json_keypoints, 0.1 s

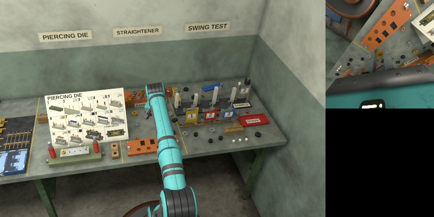R 393 -15 218, 15 -9 -98, 49 87 -1, 20. Base. Camera -709 157 1300, 73 -13 -67, -15 -99 3
{"arm": {"points": [374.3, -4.2, 335.9, 383.2, -32.6, 218.0, 402.5, 2.0, 217.7]}, "base": [0.0, 0.0, 0.000]}

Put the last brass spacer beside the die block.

{"arm": {"points": [372.0, 61.4, 340.8, 385.4, 42.9, 222.5, 395.5, 60.2, 222.7]}, "base": [0.1, 0.0, 0.000]}
